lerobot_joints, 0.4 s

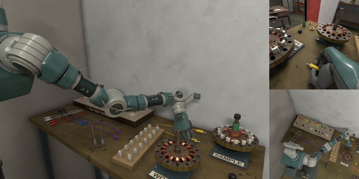R joints 44 18 39 44 -61 -99 144, 449 -595 -4, 3 -49 -87, -100 -6 1, 4, tips 18 33 106, 18 59 108, 6 44 74, -10 40 66, -22 39 59. Torso joints 758. Base. Camera -244 -690 439, 84 47 -28, 48 -88 -3
{"j1.pos": 44.2, "j2.pos": 17.5, "j3.pos": 39.3, "j4.pos": 43.5, "j5.pos": -61.0, "j6.pos": -98.9, "j7.pos": 144.1, "grip.pos": 4, "thumb_x.pos": 17.6, "thumb_y.pos": 32.5, "thumb_z.pos": 105.9, "index_x.pos": 18.3, "index_y.pos": 58.7, "index_z.pos": 107.9, "middle_x.pos": 5.7, "middle_y.pos": 43.9, "middle_z.pos": 74.3, "ring_x.pos": -9.8, "ring_y.pos": 40.1, "ring_z.pos": 65.9, "little_x.pos": -21.5, "little_y.pos": 39.1, "little_z.pos": 59.4, "t1.pos": 758.4, "forward.pos": 0.0, "left.pos": 0.0, "turn_left.pos": 0.0}

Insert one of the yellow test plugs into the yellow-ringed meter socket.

{"j1.pos": 44.2, "j2.pos": 17.5, "j3.pos": 39.3, "j4.pos": 43.4, "j5.pos": -61.0, "j6.pos": -98.8, "j7.pos": 144.2, "grip.pos": 0, "thumb_x.pos": 17.3, "thumb_y.pos": 34.7, "thumb_z.pos": 105.9, "index_x.pos": 19.2, "index_y.pos": 54.5, "index_z.pos": 105.9, "middle_x.pos": 6.7, "middle_y.pos": 43.9, "middle_z.pos": 71.3, "ring_x.pos": -9.8, "ring_y.pos": 40.1, "ring_z.pos": 62.9, "little_x.pos": -20.5, "little_y.pos": 39.1, "little_z.pos": 57.4, "t1.pos": 758.3, "forward.pos": -0.1, "left.pos": 0.1, "turn_left.pos": 0.0}
